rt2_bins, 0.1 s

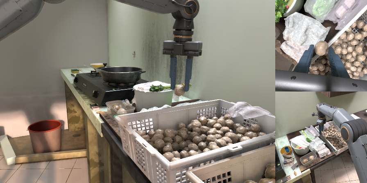R 703 -368 178, 1 2 -100, 24 -97 -2, 41. Camera 24 -808 357, 70 68 -24, 70 -72 0

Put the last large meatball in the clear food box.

0 125 143 130 126 128 142 176
